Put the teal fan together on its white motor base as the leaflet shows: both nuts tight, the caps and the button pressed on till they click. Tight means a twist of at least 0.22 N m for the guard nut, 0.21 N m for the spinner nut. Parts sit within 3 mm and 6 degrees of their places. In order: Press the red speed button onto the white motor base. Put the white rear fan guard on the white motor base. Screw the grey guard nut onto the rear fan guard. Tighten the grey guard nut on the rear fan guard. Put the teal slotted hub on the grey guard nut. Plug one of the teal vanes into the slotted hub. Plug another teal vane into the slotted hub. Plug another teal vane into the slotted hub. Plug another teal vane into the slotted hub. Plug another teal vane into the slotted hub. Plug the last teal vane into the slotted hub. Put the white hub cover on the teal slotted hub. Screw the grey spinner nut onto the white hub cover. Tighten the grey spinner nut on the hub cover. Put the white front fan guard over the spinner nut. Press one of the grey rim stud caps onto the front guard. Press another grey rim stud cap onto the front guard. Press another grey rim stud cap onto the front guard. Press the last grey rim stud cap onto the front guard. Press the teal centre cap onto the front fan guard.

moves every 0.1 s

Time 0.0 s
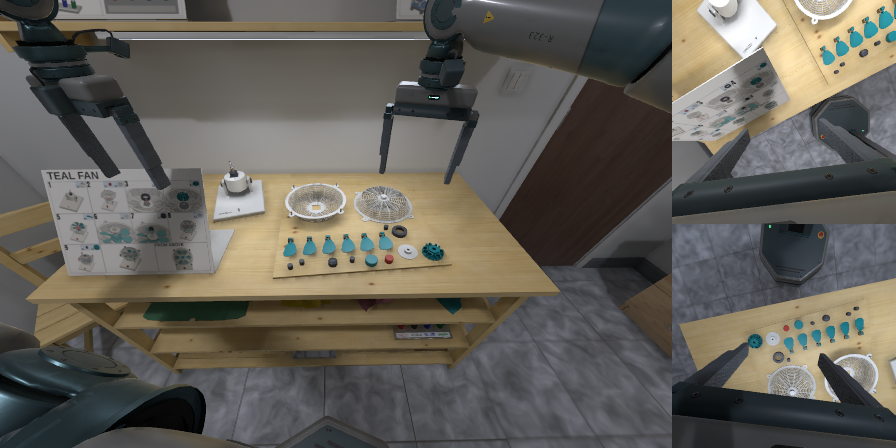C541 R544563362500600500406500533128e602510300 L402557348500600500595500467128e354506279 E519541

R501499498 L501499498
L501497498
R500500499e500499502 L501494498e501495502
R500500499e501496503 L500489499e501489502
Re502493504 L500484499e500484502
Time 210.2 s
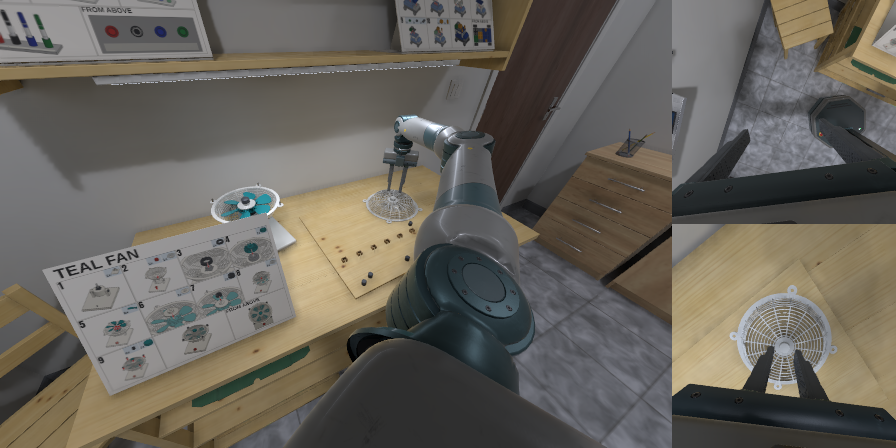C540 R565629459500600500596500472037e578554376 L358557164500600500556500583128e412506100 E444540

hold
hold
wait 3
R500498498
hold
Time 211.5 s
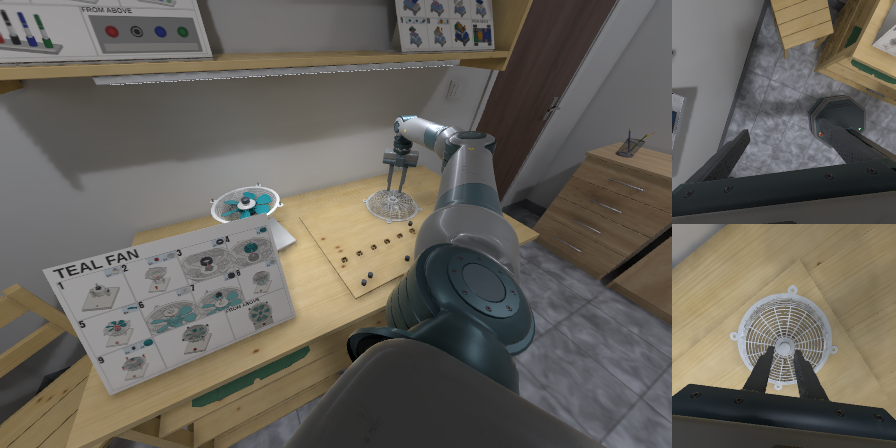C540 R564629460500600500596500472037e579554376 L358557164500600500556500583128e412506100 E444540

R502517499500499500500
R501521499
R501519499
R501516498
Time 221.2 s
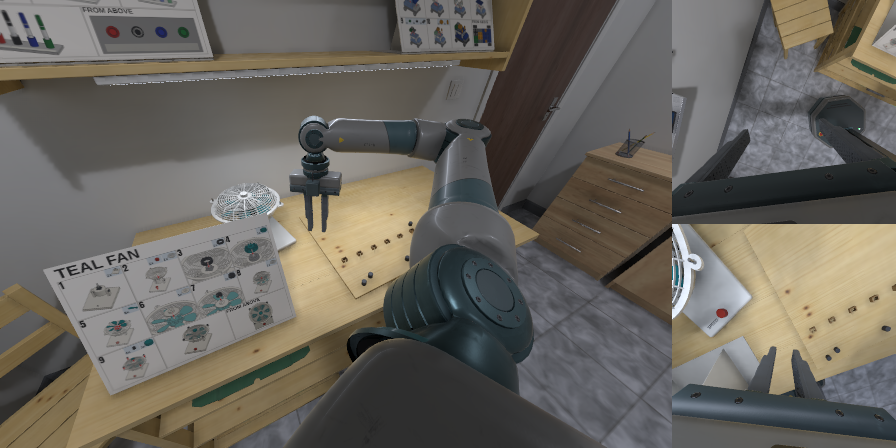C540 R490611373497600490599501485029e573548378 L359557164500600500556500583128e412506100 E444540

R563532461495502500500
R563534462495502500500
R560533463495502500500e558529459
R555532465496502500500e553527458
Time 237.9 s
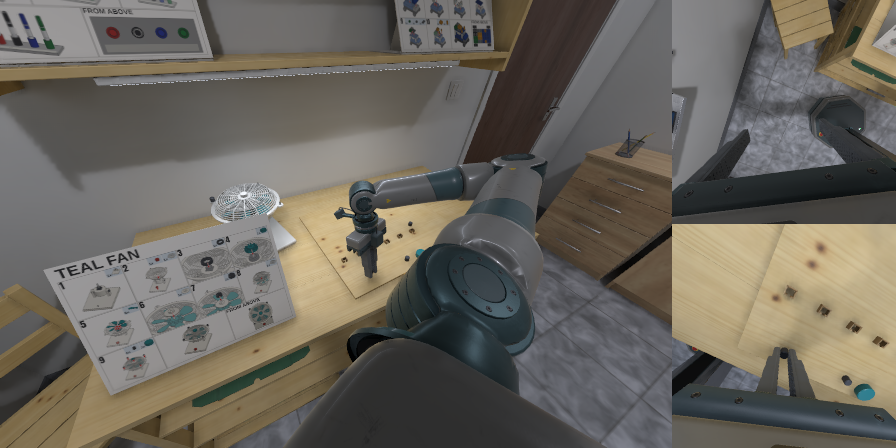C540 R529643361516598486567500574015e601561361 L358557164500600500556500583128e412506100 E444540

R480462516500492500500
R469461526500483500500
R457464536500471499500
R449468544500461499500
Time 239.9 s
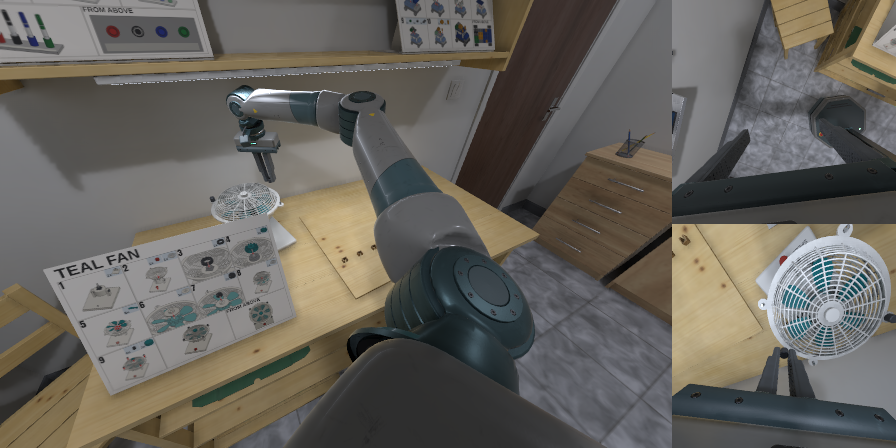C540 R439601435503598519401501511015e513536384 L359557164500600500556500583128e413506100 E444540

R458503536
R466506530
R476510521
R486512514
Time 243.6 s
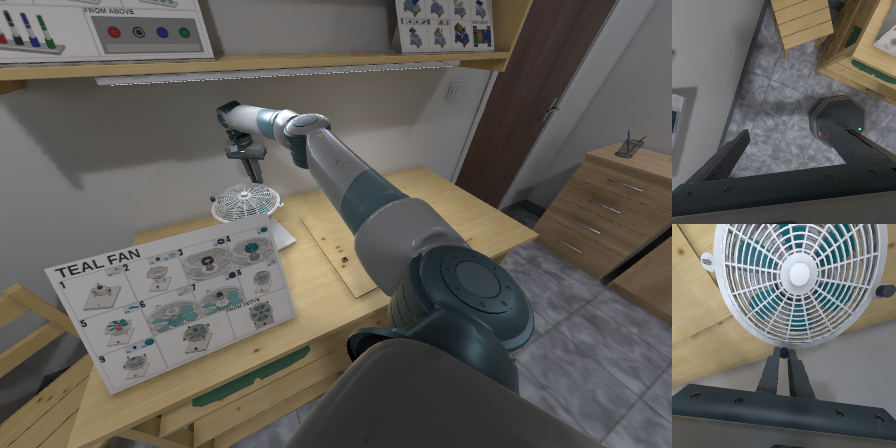C540 R424613447502598521400500508015e487546378 L359557164500600500556500583128e412506100 E444540

R502497500
R501496500
hold
hold
hold
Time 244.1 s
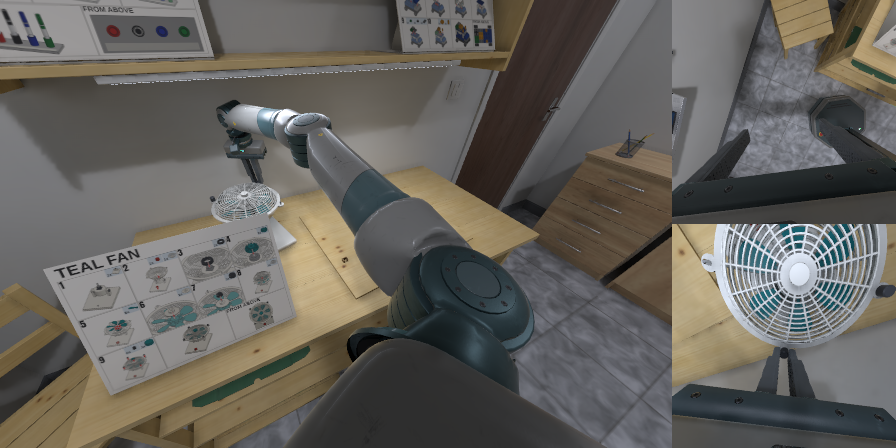C540 R424612447502598521400500508015e488545377 L359557164500600500556500583128e413506100 E444540

R501496500500500500510
R501496500500500500508
hold
hold
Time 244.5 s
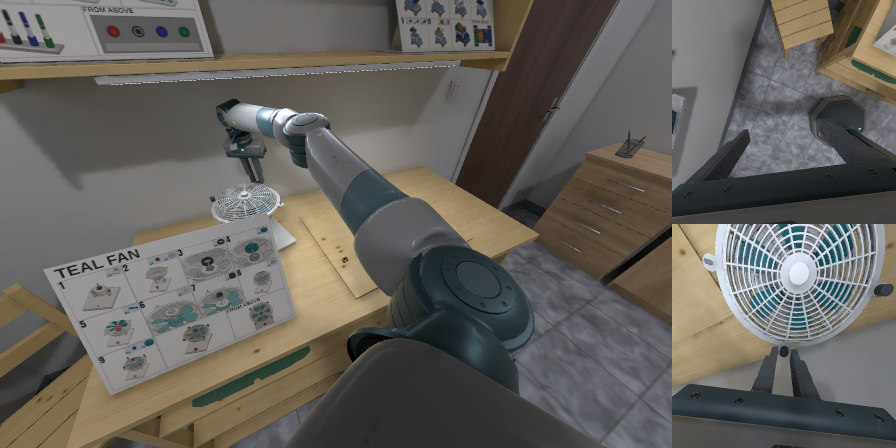C540 R424612447502598520400500508023e487545377 L359557164500600500556500583128e413506100 E444540

R502496499
R502490499
R505481498
R509471495
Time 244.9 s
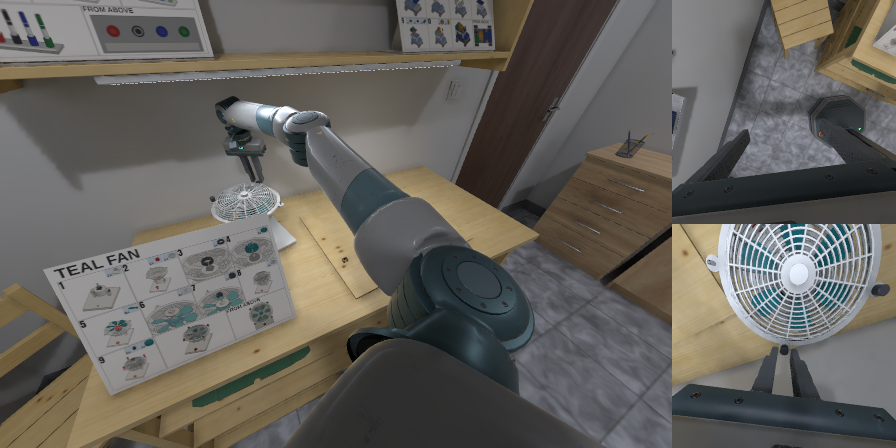C540 R424609447502598521400500508023e487544377 L359557164500600500556500583128e413506100 E444540

R519470491
R532475485e550480515
R545486479e567483518
R557496473
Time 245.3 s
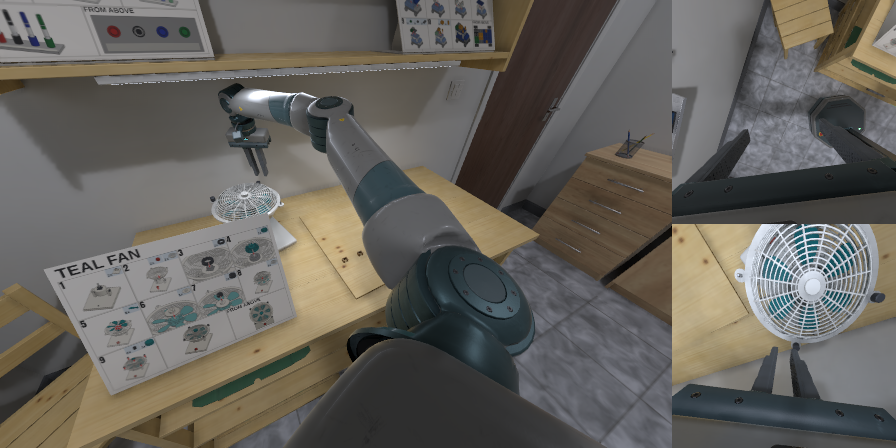C540 R432601443502598521400500508023e503537382 L359557164500600500556500583128e413506100 E444540

R565504469
R571510466
R574513464499500500507
R576515462498502500500
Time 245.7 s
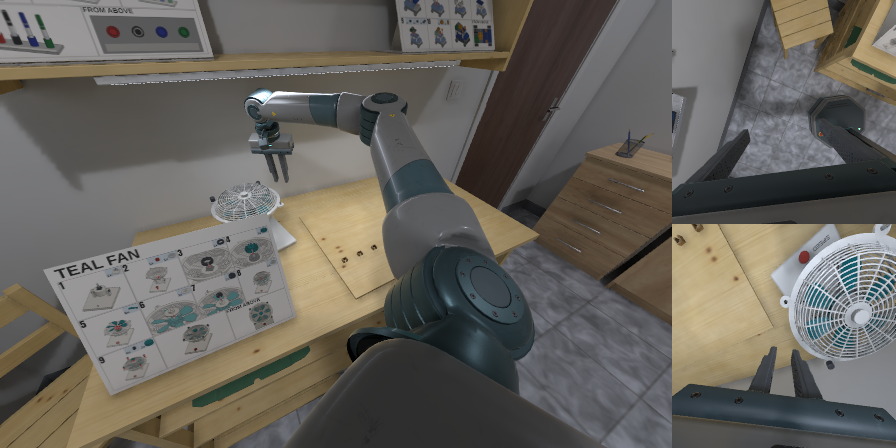C540 R451603434502598522400500508027e532537386 L359557164500600500556500583128e413506100 E444540

R577517462497504500500
R577518461496508500500
R577519462496510500500
R576519461495512500500
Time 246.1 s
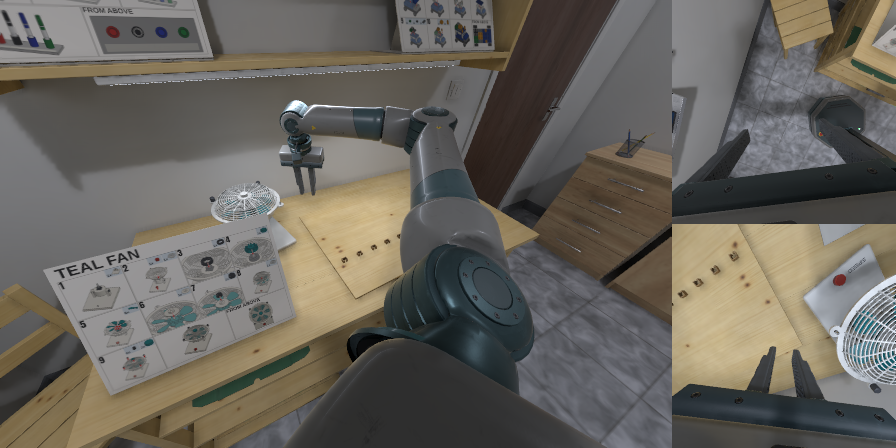C540 R479609420502598520401499515030e559544383 L359557164500600500556500583128e412506100 E444540

R576519462495513500500
R576519461495513501500
R577519461495513501500
R577519461495512501500e567530460
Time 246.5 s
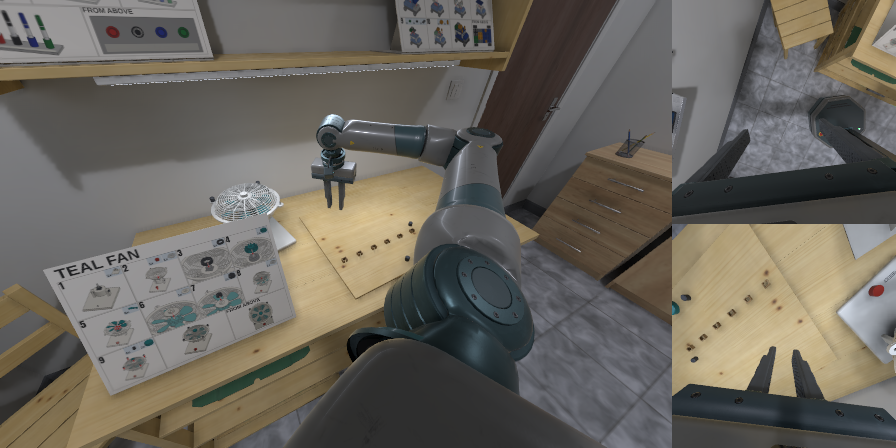C540 R504615408503599515404499529030e583553374 L359557164500600500556500583128e412506100 E444540

R577519462495513501500e564532455
R576519462495513501500e561535450
R575519461495513501500e559535444
R575519461495512501500e556534438
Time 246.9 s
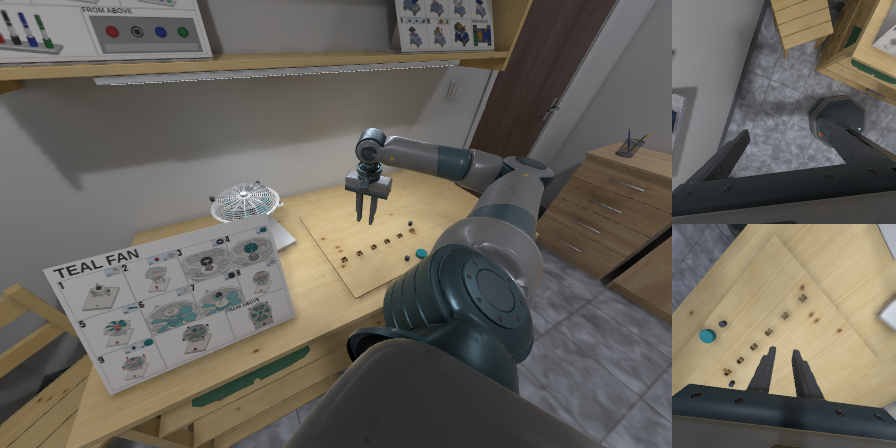C540 R526621397503599510409499541030e605564357 L358557164500600500556500583128e412506100 E444540

R574519462495512501500e554521434
R569518464496512501500e548512434
R563517467496513501500e540508438
R551518474497513502500e529509447
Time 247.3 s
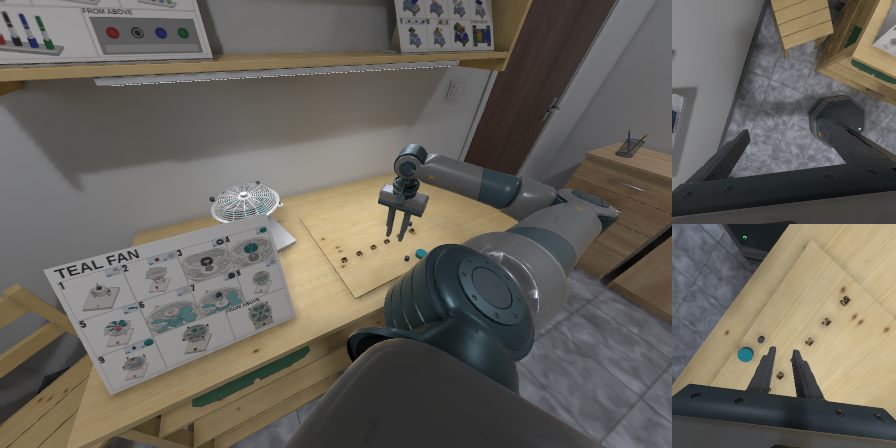C540 R552628384502600504416500555030e621571335 L358557164500600500556500583128e411506101 E444540

R538519480497512502500e521509458
R524520487497511502500e511507474
R512519493497509501500e505506487
R504514498
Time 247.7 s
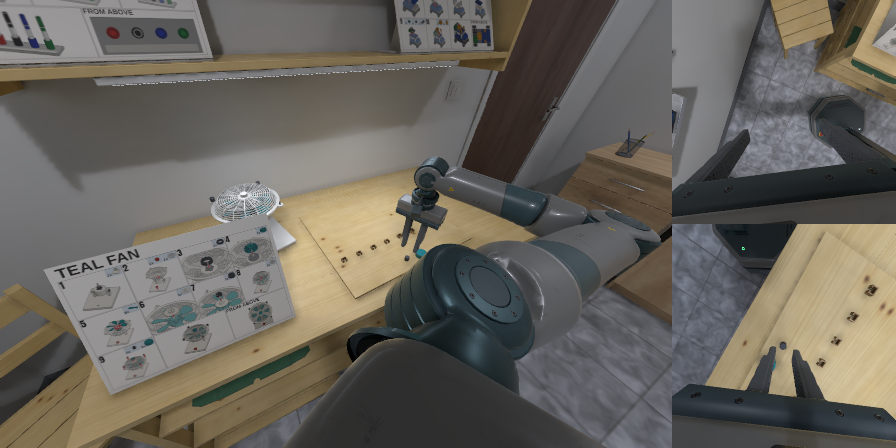C540 R562635379500600501424500565030e627574324 L358557165500600500556500583128e411506101 E444540

R501510499
R500505500500501500500
hold
hold
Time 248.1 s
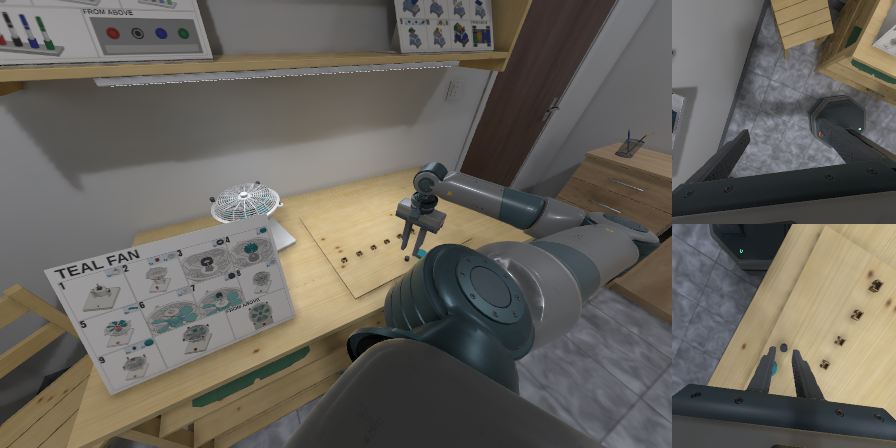C540 R562638379500600500426500567030e627575324 L358557164500600500556500583128e411506101 E444540

hold
hold
hold
R499500500
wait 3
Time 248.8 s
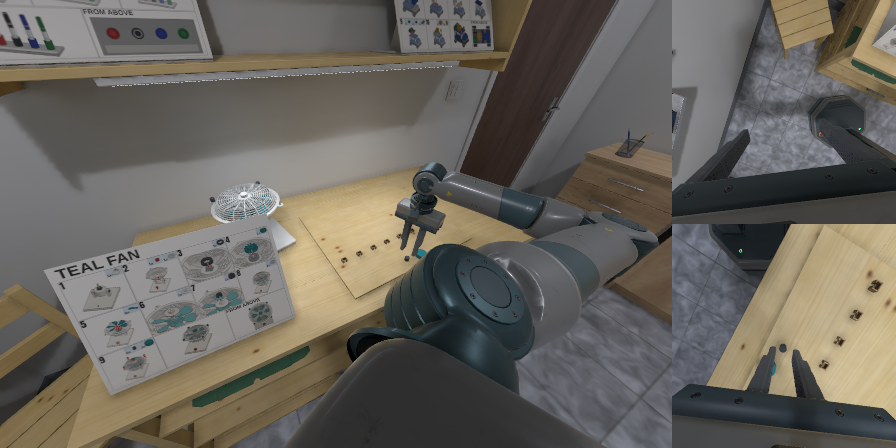C540 R562638379500600500426500567030e626574324 L358557164500600500556500583128e411506101 E444540

R501505499
R502511499
R502517499e501504497
R502520499e500505498
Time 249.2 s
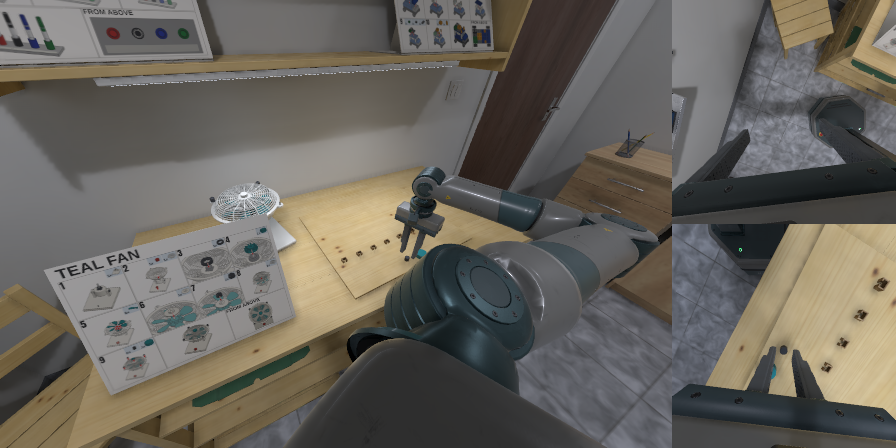C540 R562642379500600500426500567030e627575324 L358557164500600500556500583128e411506101 E444540

R501519500e500506498
R501517499e500505498
R500512499
R500507499
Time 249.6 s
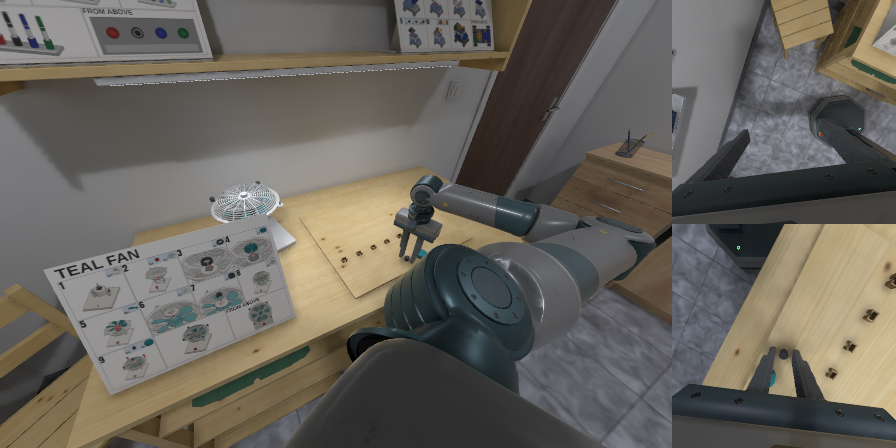C540 R562647378500600500426500567030e626576324 L358557164500600500556500583128e411506101 E444540

R500503500
R500501500500500500470
hold
hold
hold
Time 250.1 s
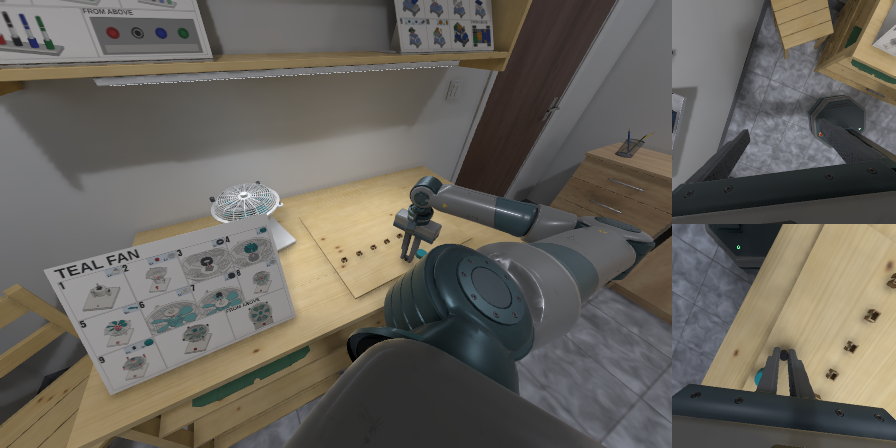C540 R562648379500600500426500567015e626576324 L358557164500600500556500583128e411506101 E444540

R501498499
R500493499
R499486500
R495476501e499496505
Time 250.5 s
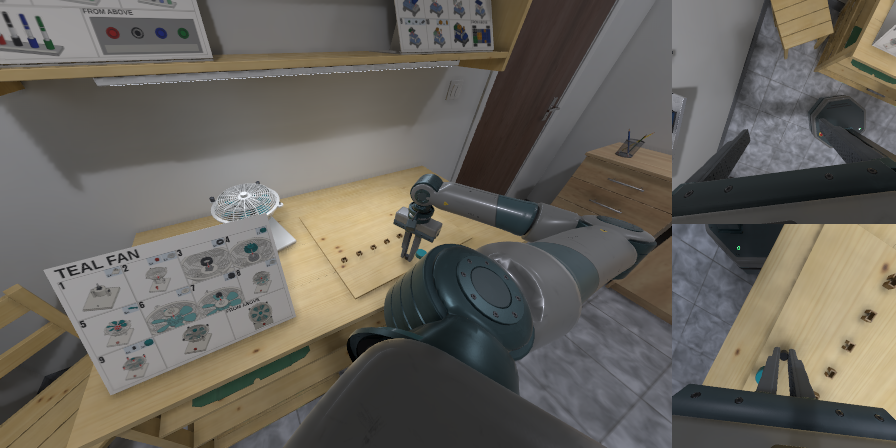C540 R562645379500600500426500567015e626576324 L358557164500600500556500583128e411506101 E444540

R488467504e495496513
R474463508500502500500
R460464512500505500500
R446469516500508500500e470485555
